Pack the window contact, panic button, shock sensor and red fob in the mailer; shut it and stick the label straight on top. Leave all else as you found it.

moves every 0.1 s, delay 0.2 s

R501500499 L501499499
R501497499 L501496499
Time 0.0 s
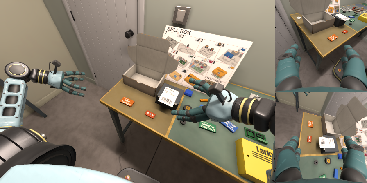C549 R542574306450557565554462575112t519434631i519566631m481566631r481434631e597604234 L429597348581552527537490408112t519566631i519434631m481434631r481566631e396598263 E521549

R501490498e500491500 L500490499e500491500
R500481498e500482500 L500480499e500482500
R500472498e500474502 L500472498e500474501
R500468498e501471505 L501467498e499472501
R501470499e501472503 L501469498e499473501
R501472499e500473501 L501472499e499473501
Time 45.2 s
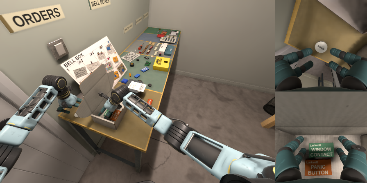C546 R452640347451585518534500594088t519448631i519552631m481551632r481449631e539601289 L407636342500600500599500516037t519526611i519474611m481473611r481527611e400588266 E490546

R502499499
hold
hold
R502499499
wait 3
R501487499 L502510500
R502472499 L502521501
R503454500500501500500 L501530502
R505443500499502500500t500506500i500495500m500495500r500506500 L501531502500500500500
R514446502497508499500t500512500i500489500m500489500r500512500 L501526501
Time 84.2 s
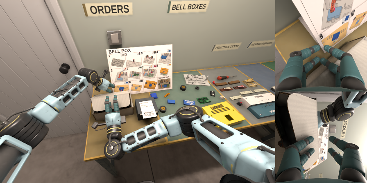C546 R468605335481489597502401489038t518474631i519527631m481527631r481473631e550591301 L453628381523586546589500455008t518514630i519490628m481489629r481505625e416578282 E490546

Lt501485491i500522484m500526480r500480485
Lt501491495i500514491m500518488r500489493
Lt500497499i500505497m500510494r500497498
Lt500503502i500496502m500501500r500506503
Rt500496500 Lt500507504i500490505m500494503r500511506
Li500491504m500495503r500510505
Lt500500501i500499500m500502499r500504502
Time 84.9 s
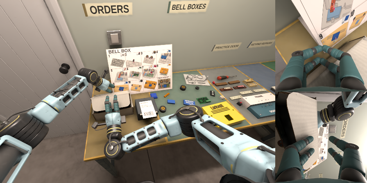C546 R468605336481489597502401489038t519473631i519527631m481527631r481473631e550591301 L453628381524586545589499455000t518510628i519496626m481492628r481504624e416578282 E490546

Lt500485492i500520488m500521487r500487492
Rt499496501 Lt500474484i500534475m500535473r500474480
Lt500477485i500532476m500533473r500473478
Lt500484491i500522485m500526481r500480485
Lt500490495i500514491m500519488r500488492
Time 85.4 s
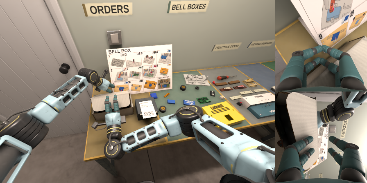C546 R468605336481489597502401489039t518473631i519527631m481527631r481473631e550591301 L453628380524586546589500455000t519507627i519498624m481493627r481502623e416578283 E490546

Rt500497501 Lt500496498i500506497m500510494r500497498
Lt500503501i500497502m500501500r500505503
Lt500507503i500490505m500494503r500511505
Li500491504
Lt500499500i500499500m500502499r500505502
R501500502499500500500 Lt500485493i500520489m500521488r500487493
R500500508492500498500 Lt500474484i500534475m500535473r500474480
R499500514484500497500 Lt500477486i500531476m500533473r500473479
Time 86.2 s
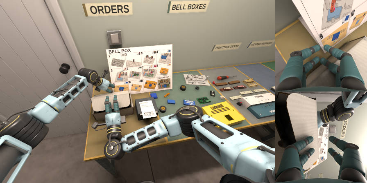C546 R468605335481489597502401489038t518473631i519527631m481527631r481473631e550591301 L453628381524586546589500455007t519514630i519490628m481489630r481505624e416578283 E490546

R498500516479501496500t501496501 Lt500485491i500521485m500525482r500481486
R498500515477501495500e504493505 Lt500491496i500513492m500517489r500490494
R498500512476501495500e503492505 Lt500498499i500504497m500509495r500498499
R498500511476500495500e502492505 Lt500504502i500495502m500499501r500507503
R499501510476500496500t500496501e500493504 Lt500507503i500491504m500495503r500511505
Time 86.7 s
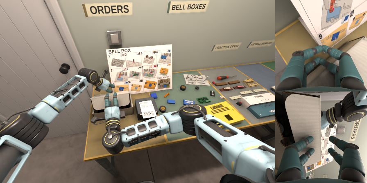C546 R467606340481511598498401511038t519473631i519527631m481527631r481473631e552590302 L453628381524586546589500455000t519507627i519498625m481493628r481502623e416578283 E490546

R499502509476500496500e498494504
R499505507477501496500 Lt500497499i500504499m500506497r500502501
R500509505478501496500 Lt500483491i500523486m500524484r500485490
R501515501483500497500 Lt500473483i500536472m500536470r500472478
R502522497488500498500 Lt500479486i500529476m500532473r500474479
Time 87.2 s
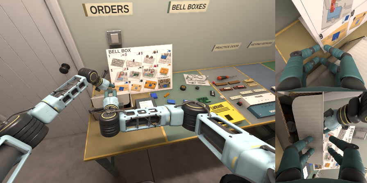C546 R467607343482543589491410542039t519472631i519527631m481527631r481473631e552587304 L453628381524586546589500455007t519514630i519490628m481489630r481505624e416578283 E490546

R502527492493500499500t499500500 Lt500485491i500521485m500524482r500482487
R503527491 Lt500492495i500512492m500517489r500490494
R502520493t500501500r500499501 Lt500498499i500504498m500508496r500499500
Rt500501500 Lt500504502i500495502m500499501r500508504
R501505499t500502500i500499500 Lt500507503i500490504m500495503r500512506
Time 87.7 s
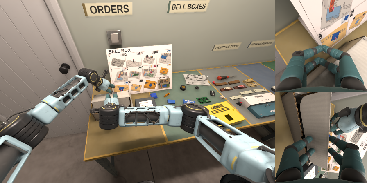C546 R467616341485561577488421560041t518470632i519527631m481527631r481474631e551590302 L453628380523586546589500455000t519508627i519498625m481493627r481502622e416578282 E490546

Rt500502499
Rm500498500 Lt500497499i500503499m500505497r500502501
Ri500498500 Lt500483491i500523486m500524484r500484490
Lt500473483i500536472m500536470r500471477
Rm500497500 Lt500479486i500529477m500532474r500473479
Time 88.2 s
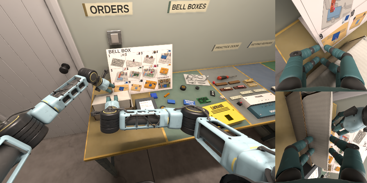C546 R467619340485561578488421560040t518472631i519528631m481528631r481473631e552591301 L453628381523586546589500454007t519514630i519490628m481489630r481505625e416578282 E490546

Ri500497500 Lt500486492i500520486m500524483r500482488
Lt500492496i500512492m500517490r500490494
Lt500498499i500504498m500508496r500499499
Ri500497500m500496499 Lt500504502i500495503m500499501r500507504
Ri500497500 Lt500507503i500490504m500494503r500511505
Ri500497500 Lt500506503i500491504r500510505
Rm500497500r500500499 Lt500494498i500508496m500510495r500497498
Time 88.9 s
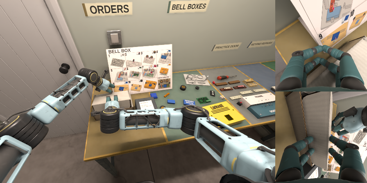C546 R467619340485561578488421560039t518473631i519528631m481528631r481473632e552591301 L453628380523586546589500455000t519509627i519497625m481492628r481503623e416578282 E490546

Lt500480489i500527483m500528481r500481487
Rr500501499 Lt500473484i500535473m500536471r500472478
Lt500481488i500526480m500530476r500476482
Lt500487493i500518488m500522485r500484490
Lt500493497i500509495m500514492r500493497
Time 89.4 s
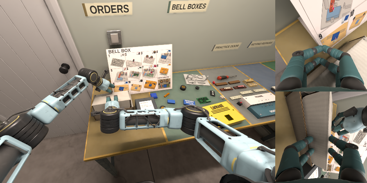C546 R467619340485561578488421560038t518472631i519527631m481527631r481473631e552591301 L453628380523586546589500455000t519507627i519498625m481494627r481502622e415578282 E490546

Lt500499500i500501499m500505497r500501501
Lt500506503i500492504m500496503r500510506
Lt500507503i500490504m500494503r500511506
Ri500499499m500498500
Lt500493497i500510495m500513494r500495498
Lt500479489i500528482m500530480r500479486
Rm500499500 Lt500473483i500536472m500537470r500470476
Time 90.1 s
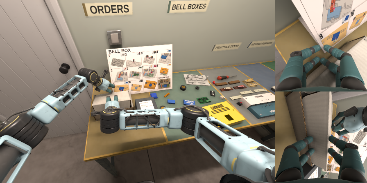C546 R467619340485561578488421560038t518472631i519526631m481526631r481473631e552591301 L453628380523586546589500455008t519514630i519490628m481488630r481506625e416578282 E490546

Lt500480486i500527477m500532473r500473478
Ri500500501 Lt500486492i500519486m500525482r500481487
Lt500492496i500511493m500517489r500489494
Lt500498499i500503498m500509495r500497499
Rt500501500 Lt500504502i500494503m500499500r500506503
Rm500499500 Lt500507504i500489505m500495503r500511505
Lt500506502m500495502
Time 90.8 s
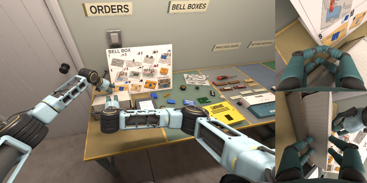C546 R467619340485561577488421560038t518472631i519527631m481526631r481473631e552591301 L453628380523586546589500455000t519508627i519498624m481493628r481502623e416578282 E490546

Lt500497499i500503499m500505497r500501500
Lt500483491i500523486m500524485r500484490
Rm500500501 Lt500473484i500536472m500536471r500471477
Rm500500501 Lt500479486i500529476r500473478
Rm500500501 Lt500486492i500520486m500524482r500481487
